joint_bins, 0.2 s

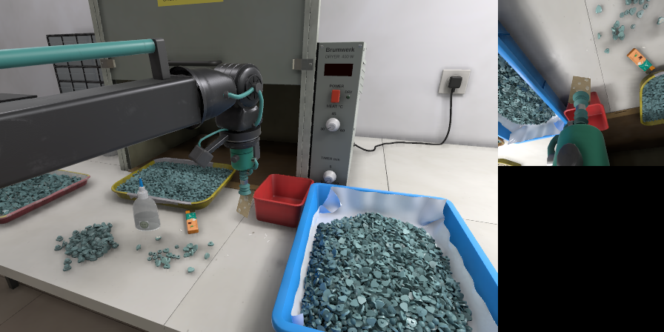R joints 9 94 204 221 0 -90 -15, 958 -137 127, 8 -1 -100, -11 99 -2, 40. Torso joints 560. Camera 558 -407 373, 78 51 -37, 54 -84 -1

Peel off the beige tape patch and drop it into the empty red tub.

129 122 114 114 127 134 127 255 128
